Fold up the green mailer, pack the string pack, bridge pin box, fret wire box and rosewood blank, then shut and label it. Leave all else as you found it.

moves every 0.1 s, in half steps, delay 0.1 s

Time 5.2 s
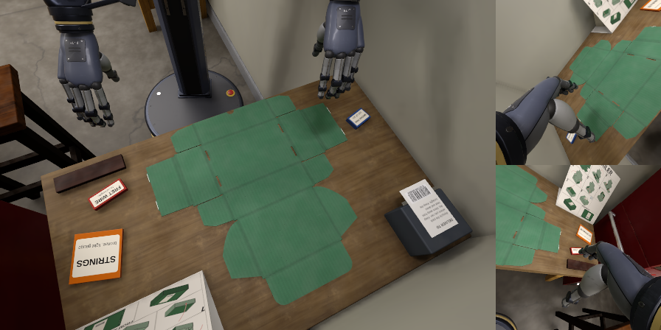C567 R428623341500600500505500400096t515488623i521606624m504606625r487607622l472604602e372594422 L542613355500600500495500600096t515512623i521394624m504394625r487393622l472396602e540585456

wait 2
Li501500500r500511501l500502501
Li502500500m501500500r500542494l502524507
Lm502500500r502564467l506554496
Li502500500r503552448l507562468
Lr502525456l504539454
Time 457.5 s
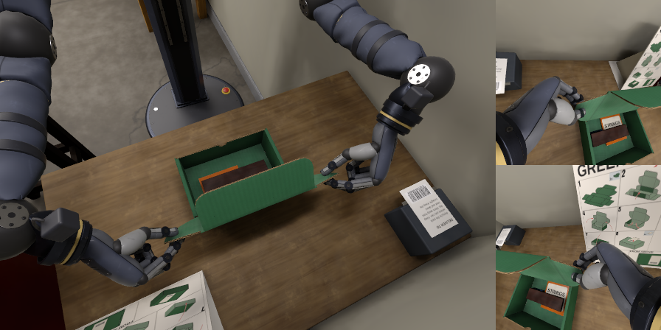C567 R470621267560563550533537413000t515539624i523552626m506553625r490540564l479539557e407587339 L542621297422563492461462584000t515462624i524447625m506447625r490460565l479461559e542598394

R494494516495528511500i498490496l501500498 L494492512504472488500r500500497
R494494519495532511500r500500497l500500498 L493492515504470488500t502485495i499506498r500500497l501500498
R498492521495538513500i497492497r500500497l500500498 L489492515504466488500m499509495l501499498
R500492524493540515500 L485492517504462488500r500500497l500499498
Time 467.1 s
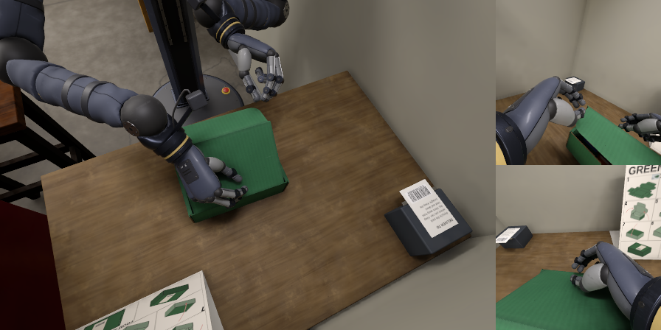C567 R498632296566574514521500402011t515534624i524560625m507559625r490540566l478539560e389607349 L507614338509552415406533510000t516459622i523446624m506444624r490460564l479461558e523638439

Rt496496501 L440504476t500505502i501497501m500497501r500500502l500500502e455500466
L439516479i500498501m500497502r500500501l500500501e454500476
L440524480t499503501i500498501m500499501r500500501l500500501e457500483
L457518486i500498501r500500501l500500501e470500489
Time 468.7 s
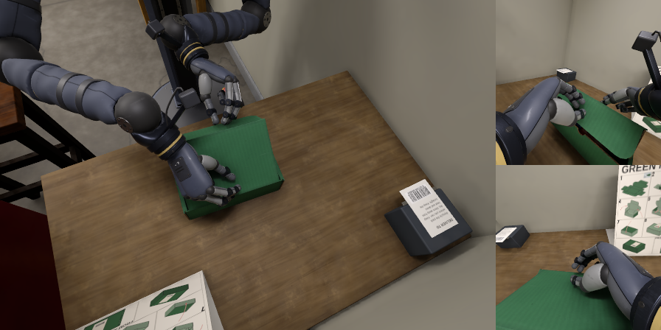C567 R494633297566574513519500402012t515533625i524560625m507559625r490540566l478539560e385608350 L488626331507553415407533513007t515464624i523442626m506442625r490460566l478461559e509639432

L505516487
Rt498498500 L506516484
Rt498498500 L507514483
L506510484e508496490
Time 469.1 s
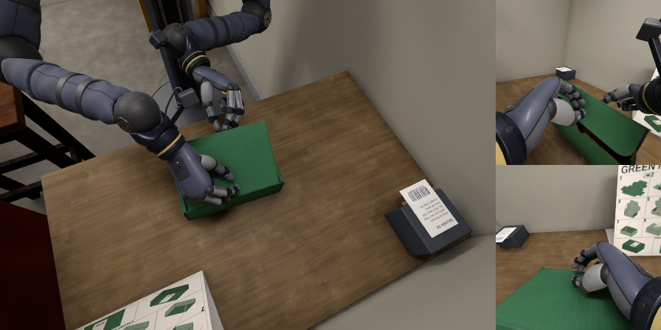C567 R494633297566574513519500402010t514535624i524560625m507559625r490540566l478539560e385608350 L488629329507553415407533513007t515464624i523444625m506441626r490460566l478461559e509639432

Rt498496501 L505508487i501497501
Rt498494502 L504508488i501496501
R501504502 L503510491i501495501
R499506503t499493502 L501514494
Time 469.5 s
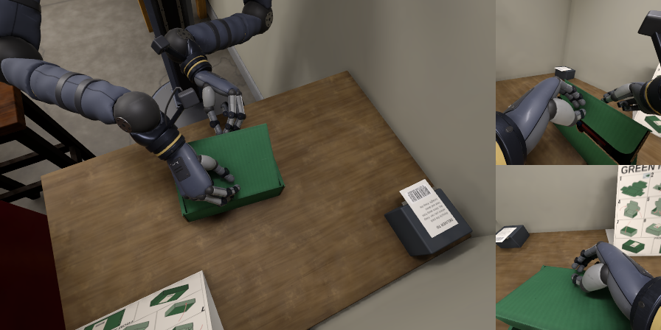C567 R494633297566574512519500402008t514537623i524560625m507559625r490540566l478539560e385608350 L489630327507553415407533513007t515464624i523444624m506441626r490460566l478461559e510639430

R499508506 L500520500i501494502
R500510507t499491502 L499522503i501493502
R501512509 L498522504
R500512510t498490502 L499522506i501493502
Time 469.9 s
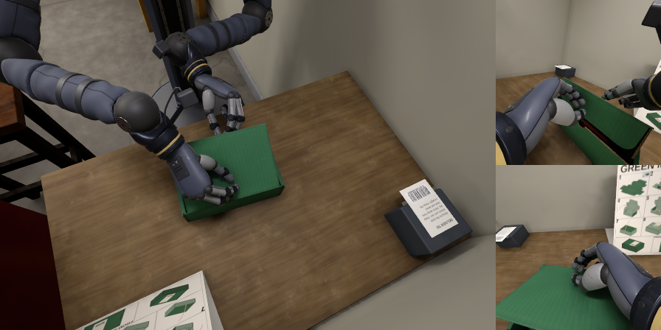C567 R493634297566574512519500402007t516538624i524560625m507559625r490540566l478539560e385609351 L489634327507553415407533513007t515464624i523443624m506441626r490460566l478461559e510639432

R500514510t497489502 L499524506
R501514509t496488502 L499524506i501494502
R500512507t496487502 L501518504
R502510506t495486503 Li501494502
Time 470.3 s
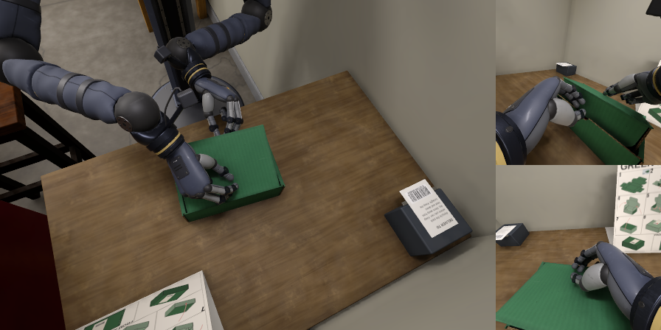C567 R493635299566574512519500402007t517538623i524560625m507559625r490540566l478539560e384610351 L488638329507553416407533514008t515464624i524442625m506441626r490460566l478461559e510640434

Rt495486503
Li501493502
Rt494485502
R501510504501504502500t494485502 L502498496500504500500
R499510506501508502500 L502498496500510500500
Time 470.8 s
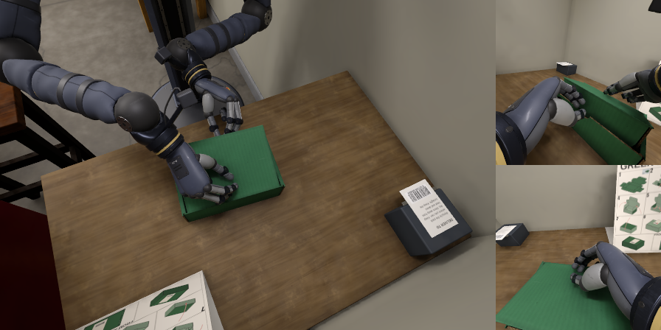C567 R493635298566574512519500402008t517537624i524560625m507559625r490540566l478539560e384610352 L488639329507553416407533514008t515464624i523442625m506441626r490460566l478461559e510640435

R497510507501510502500t493485502 L503498498500510500500i502493502
R496512505501508502500t492484502 L502496503500508500500
L499494516e514500510
R499514506t491484502 L496490529e511502516
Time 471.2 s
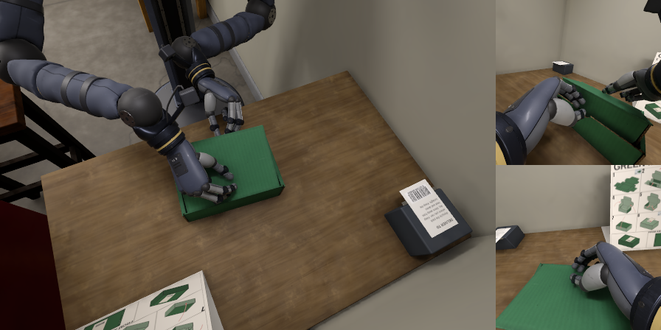C567 R492635298567574508512500401009t518535624i524560625m507559625r490540566l478539560e384612353 L488639330501554416408533520008t515464624i524441626m506441626r490460566l478461559e513640437

R500514507t490486502 L496482529
R499510506 L498472518i500499501
R499508503500500500500t493496500 L502462506i499504499
Rt495499499 L506454498i499506498
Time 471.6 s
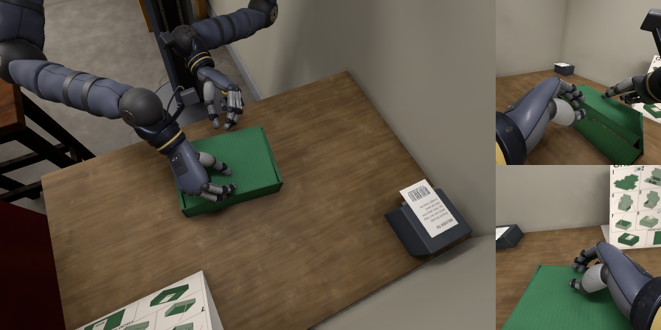C567 R492636299566574508512500401021t513524626i524560625m507559625r490540566l478539560e384612353 L487635335501553415408533520011t515464624i525435627m506441626r490460566l478461559e514641439

Rt496502499 L514462481509502499500i499505498
Rt496504499 L520482462525504497500e500486451
Rt496506499 L523494442541506496500e496478427
Rt497507499 L527498430553506495500e489468410
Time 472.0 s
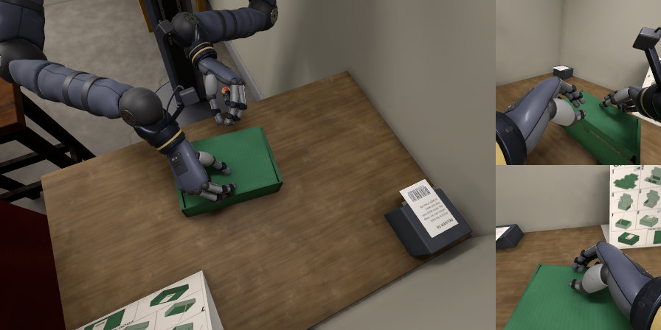C567 R492637300567574508512500401020t513524626i524560625m507559625r490540566l478539560e384613354 L490628332500560420408532524008t515465624i524441625m506441626r490460566l478461559e514639434

Rt498508498 L519500443544506497500e489470425
Rt498508498 L508504470524504500500
Rt498507498 L503514493510502500500
R499502503t498505499 L501524504
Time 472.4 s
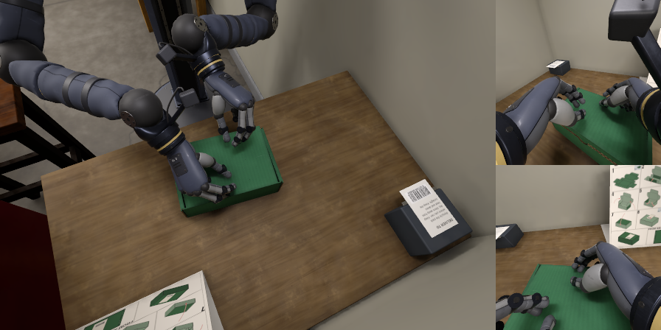C567 R492637299567574508512501401013t513532625i524560625m507559625r490540566l478539560e384613354 L494629321499581441410525536008t515465624i524441625m506441626r490460566l478461560e512634419

L499530506
Rt500502500 L499528503
R501504502t501501500m499499500 L499522503
Rt502499500 L499520503
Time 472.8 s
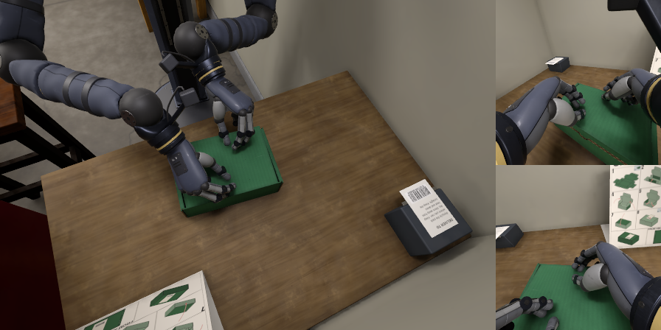C567 R492637300567574508512500401009t512536624i524560625m507560625r490540566l478539560e384613354 L494635322499582442410525537008t515464624i524441625m506441626r490460566l478461560e512635421

Rt502498500 L500518500
Rt502497501 L502514499t499502501
R501504502m500498500 L502510499
L500510500t499502501
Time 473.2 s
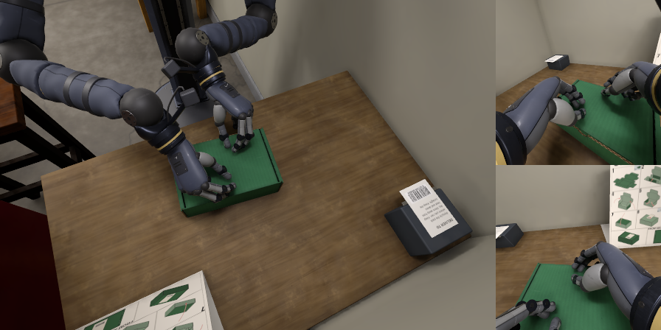C567 R492638300567574508512500401010t514535624i524560625m506560625r490540566l478539560e384613354 L494638322499582442410525537007t516464624i524441625m506441626r490460566l478461560e512636423

L499508498
Lt499503501
R500502500
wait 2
L500504500t499504500
L500506500
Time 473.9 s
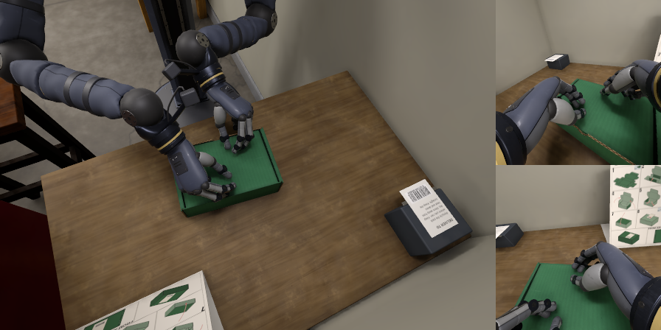C567 R492638300567574508512500401011t515534625i524560625m506559626r490540566l478539560e384613354 L494639322499582442410525537007t515464625i524441625m506441626r490460566l478461560e512636423

Rm500499499 L499508498
L499508498
L500510500t498505501
Lm500501500
L501512497
Rm500501501
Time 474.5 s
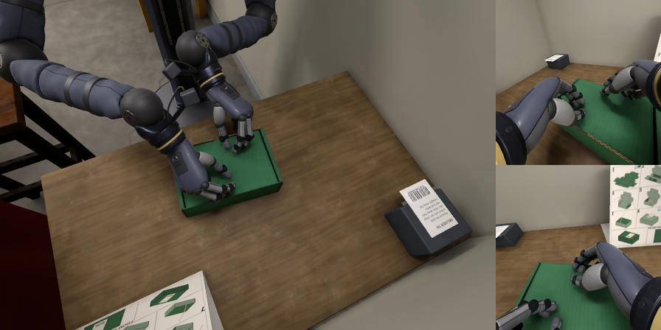C567 R492638300566574508512500401010t515534625i524560625m506558625r490540566l478539560e384613354 L494639322499581442410525537007t516464624i524441625m506441625r490460566l478461560e512636424

Lt497506502
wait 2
Rm500501500 Lm500501499
Lt497507502
hold
R495486496 L503502501t496508502m500499500
R489466495t500499500i500501500m500501500e486482487 L506484505t496510502i500499500m500498501
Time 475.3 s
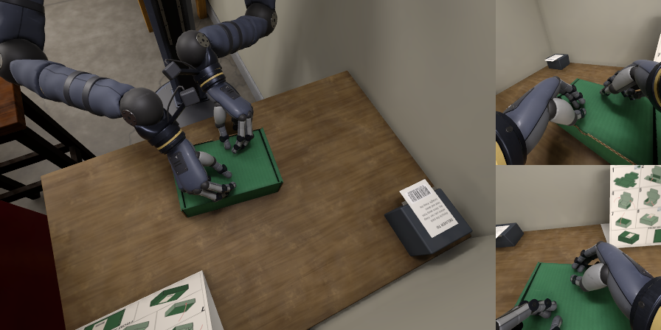C567 R492638300567574508512500401011t515534625i524560625m506560625r490540566l478539560e384613354 L494639322499581442410525537006t516463624i524441625m506442625r490460566l478461560e512636424

R484458494t500491500i500509500m500509500e483476485 L509470506t496519501i500491500m500489501
R482464495 L513462505499500498500t499516499i500488500m500487500
R482472495498496501500 L523464501504504488500t502506498m500490500
R484476494497494502500 L530466494510510476500t503499499
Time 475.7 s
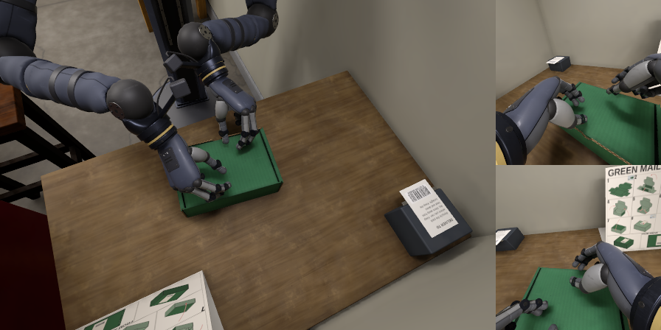C567 R489630299567574508512500401024t515528625i524566625m506566625r490540566l478539560e380609352 L496634323499582442411525537030t512479626i524434625m506434625r490460566l478461560e513635423

R482480491495490503500 L539466486517514461500t502496499
R482480491493486505500 L547468480520518448500e554468463
R482480491492482506500 L553474478519518443500e562464470
R483482493490476507500 L560480478516514445500e560466481
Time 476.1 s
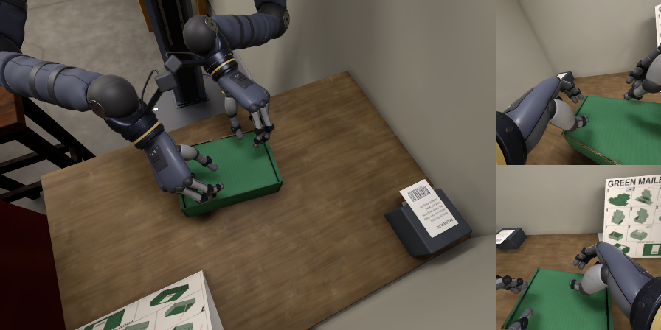C567 R485626297564576510519497402029t515525625i524568625m506569625r490540566l478539560e376605350 L505627321517585451425543549034t515478624i524429625m506429625r490460566l478461560e522630417

R484482491487472509500 L567488478507508454500e554472494
R484482491485468510500 L573498479499504464500e551482506
R482484491484464511500 L583508476490496475500e543488514
R483484490479458512500 L596516473484490480500e536490514
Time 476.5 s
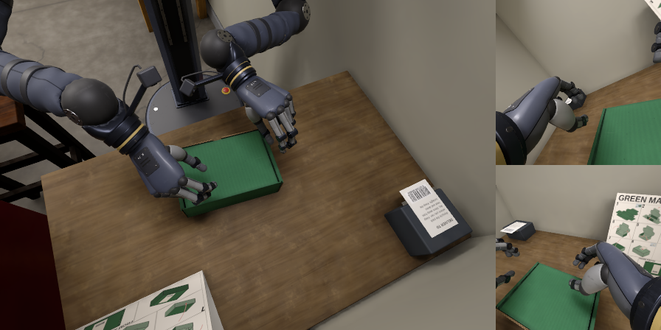C567 R481622296556581515539490409029t515525625i524568625m506569625r490540566l478539560e372598347 L520624316543578454447563557033t515478624i524429625m506429625r490460566l478461560e534624415

R483486490476454514500 L604522472481488484500e531490513
R484486491474448515500 L609526471481486486500e527488511
R484488491474444518500 L611528477483488485500
R484488491472440519500 L606528485486492483500
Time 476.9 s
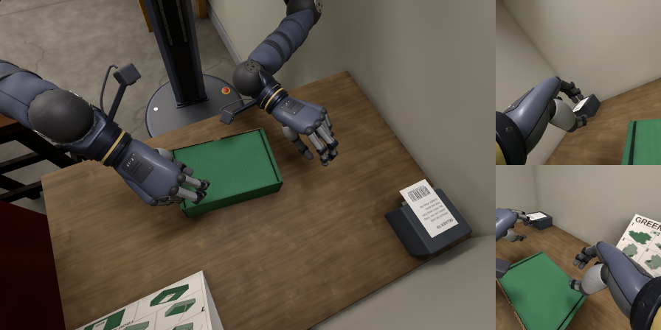C567 R476619294542589517569482430029t515525625i524568625m506569625r490540566l478539560e372591344 L543628310557565450452576544033t515478624i524429625m506429625r490460566l478461560e541622417

R484490491469436519500 L600528494490496482500
R483492493466432521500 L595530500495500482500
R484494494467430523500 L593530504499504481500e535482515
R484496494467430523500 L590532504501506480500
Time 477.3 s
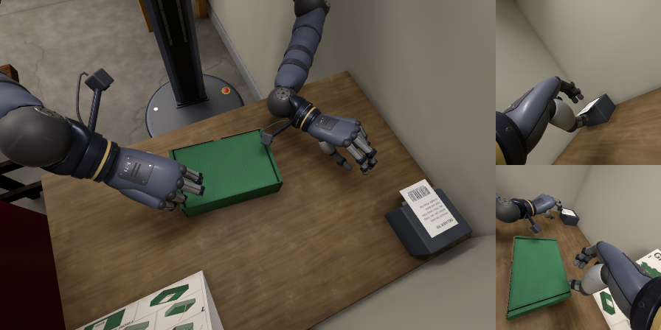C567 R472618292521597510595483474029t515525625i524569625m506569625r490540566l478539560e378587340 L565634308567553448461585537033t515478624i524429625m506429625r490460566l478461560e546620420

R485498493471442518500 L590532504505508479500
R489498495479460512500 L586534504509510477500
R493500497488478508500 L558524503507508483500
L521510502
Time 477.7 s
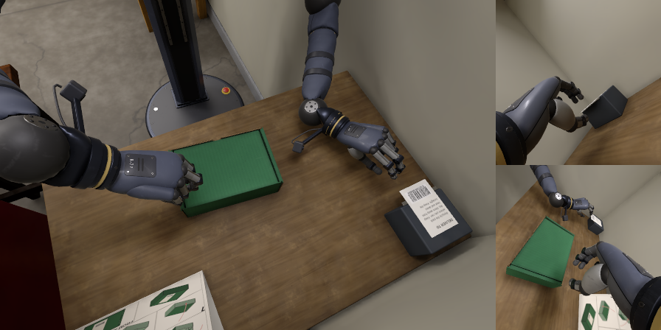C567 R469617290506600496598495518029t515525625i524569625m506569625r490540566l478539560e386582337 L585641308571544445477588542033t515478624i524429625m506429625r490460566l478461560e552616422

R498500501 L501500502
hold
hold
L509498492
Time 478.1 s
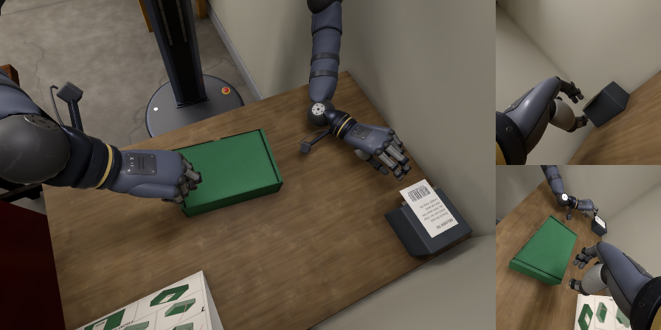C567 R468617290505600494598497522029t515525625i524569625m506569625r490540566l478539560e386581337 L588642309572543445481588543033t515478624i524429625m506429625r490460566l478461560e553615422

L521496481498500501500
L525496476
L522498475
L523496477
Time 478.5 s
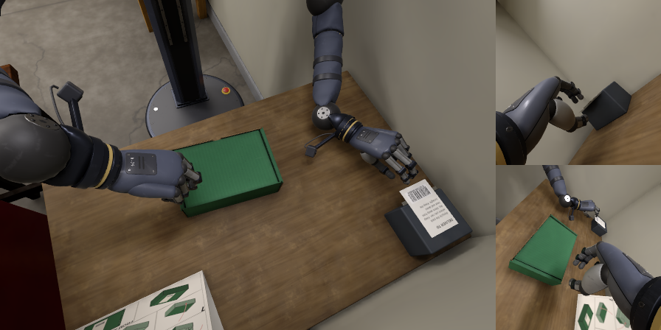C567 R468617290505600494598497521029t515525625i524569625m506569625r490540566l478539560e386581337 L592642305572543445480588543033t515478624i524429625m506429625r490460566l478461560e552614418

L522498480
L524498481
L520500484t500499500i500502500m500502500
L515498487t500496500i500505500m500505500
